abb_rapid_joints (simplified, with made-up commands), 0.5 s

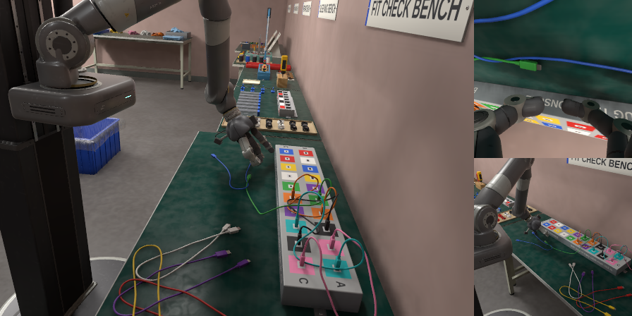R joints -28 55 23 115 91 -60 -119, 531 298 795, 61 -17 -77, 3 98 -20, 22, tips 0 -24 158, 30 125 157, 0 22 160, -30 125 157. Torso joints 786. Base. Camera 689 -799 1280, -20 90 -39, 97 24 6
MoveAbsJ [-28.1,54.9,23.1,114.8,90.8,-60.3,-118.5], v10, fine, tool0;
g_MoveTo 22.1;
Set_thumb [0.0,-23.7,158.3];
Set_index [30.3,125.0,156.5];
Set_middle [0.0,21.7,159.9];
Set_ring [-30.3,124.5,156.8];
Set_torso [786.1];
Set_base [0.0,0.0,0.0];

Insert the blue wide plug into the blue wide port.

MoveAbsJ [-31.7,53.7,23.2,120.0,91.4,-62.5,-111.8], v100, fine, tool0;
g_MoveTo 22.4;
Set_thumb [0.0,-24.0,157.9];
Set_index [30.3,125.0,157.2];
Set_middle [0.0,21.6,160.0];
Set_ring [-30.3,124.8,156.6];
